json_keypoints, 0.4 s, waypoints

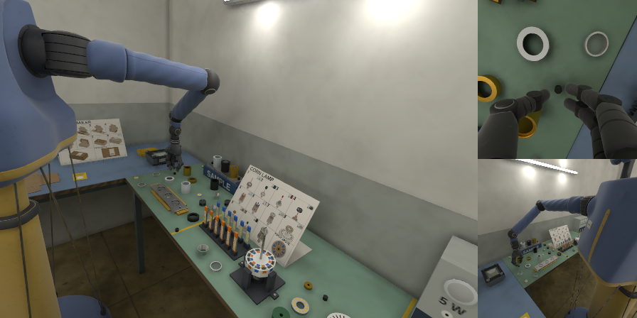R 698 -485 50, 0 0 -100, 64 77 0, 25, tips 0 -25 177, 15 23 178, -15 23 178. Base. Camera -833 -720 730, 93 -12 -36, -9 -99 10
{"arm": {"points": [698.4, -485.2, 169.6, 683.4, -502.7, 49.6, 712.6, -467.8, 49.5], "thumb": [0.0, -24.9, 176.6], "index": [15.2, 23.1, 178.4], "middle": [-15.2, 23.1, 178.4]}, "base": [0.0, 0.0, 0.000]}

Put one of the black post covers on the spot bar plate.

{"arm": {"points": [698.6, -485.8, 140.6, 684.1, -503.2, 20.6, 713.1, -468.5, 20.7], "thumb": [0.0, -24.7, 176.8], "index": [15.2, 23.0, 178.6], "middle": [-15.2, 23.0, 178.6]}, "base": [0.2, 0.0, 0.000]}
